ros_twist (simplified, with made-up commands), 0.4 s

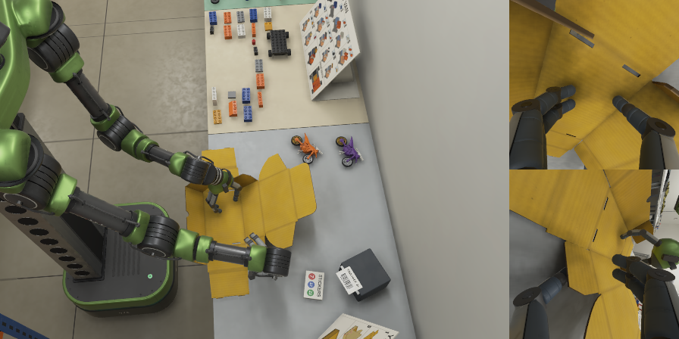R 622 -260 848, -38 70 -60, -41 46 79, 52, tips 0 -36 146, 12 34 146, -12 34 146. L 534 -80 821, 9 -22 -97, 89 46 -2, 53, tips 0 36 145, 12 -34 146, -12 -34 146. Base. Camera 611 -850 2419, 2 49 -87, 100 -8 -3

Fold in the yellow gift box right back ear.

right_twist: {linear: {x: -0.049, y: -0.006, z: 0.045}, angular: {x: -0.02, y: 0.00, z: -0.09}}
right_gripper: {position: 0.052}
right_thumb: {thumb_x: 0.000, thumb_y: 0.000, thumb_z: 0.000}
right_index: {index_x: 0.000, index_y: 0.000, index_z: 0.000}
right_middle: {middle_x: 0.000, middle_y: 0.000, middle_z: 0.000}
left_twist: {linear: {x: 0.000, y: 0.000, z: 0.000}, angular: {x: 0.00, y: 0.00, z: 0.00}}
left_gripper: {position: 0.053}
left_thumb: {thumb_x: 0.000, thumb_y: 0.000, thumb_z: 0.000}
left_index: {index_x: 0.000, index_y: 0.000, index_z: 0.000}
left_middle: {middle_x: 0.000, middle_y: 0.000, middle_z: 0.000}
cmd_vel: {linear: {x: 0.000, y: 0.000}, angular: {z: 0.000}}
